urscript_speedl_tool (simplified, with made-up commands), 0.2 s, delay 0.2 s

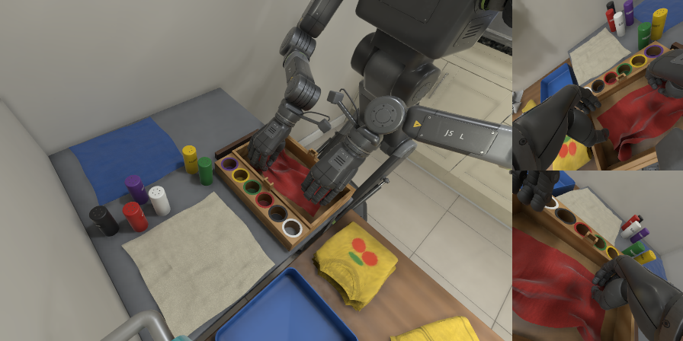R 82 585 489, 2 100 1, -76 2 -64, 5, tips 16 42 120, 21 60 123, 4 65 123, -13 65 122, -28 67 109. L 192 508 372, 5 98 20, 75 -17 64, 46, tips 15 -16 124, 21 -77 126, 4 -77 126, -12 -78 122, -28 -79 109. Base. Camera 608, 6 78 62, 100 -8 0

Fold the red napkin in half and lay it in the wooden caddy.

right: speedl(in_tool([0.000, 0.000, 0.000, 0.00, 0.00, 0.00]), a=5)
right: rq_move(168)
right: set_thumb([0.000, 0.002, 0.002])
right: set_index([0.004, 0.007, 0.000])
right: set_middle([0.000, 0.000, 0.000])
right: set_ring([0.000, 0.000, 0.000])
right: set_little([0.000, 0.000, 0.000])
left: speedl(in_tool([0.000, 0.000, 0.000, 0.00, 0.00, 0.00]), a=5)
left: rq_move(133)
left: set_thumb([0.000, 0.000, 0.000])
left: set_index([0.000, 0.000, 0.000])
left: set_middle([0.000, 0.000, 0.000])
left: set_ring([0.000, 0.000, 0.000])
left: set_little([0.000, 0.000, 0.000])
set_base([0.000, 0.000, 0.00])
